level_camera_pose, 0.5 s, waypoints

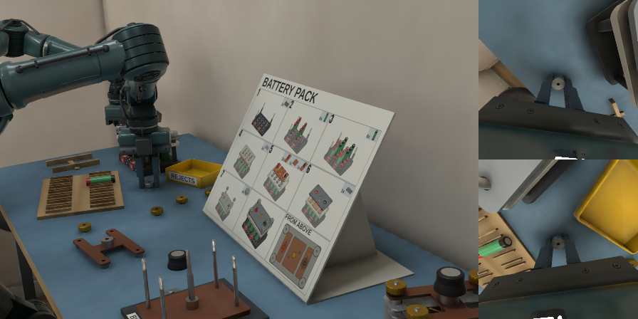R -229 473 1394, 0 100 0, 100 0 5, 22. L -333 472 1705, 0 100 0, -29 0 -96, 23. Base. Camera 485, -2 29 96, 100 5 0
R443618598500600500600500505022 L417618676500600500471500404023 B500500500

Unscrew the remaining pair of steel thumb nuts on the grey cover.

R443617598499600500600501498033 L417617676500600500465500406038
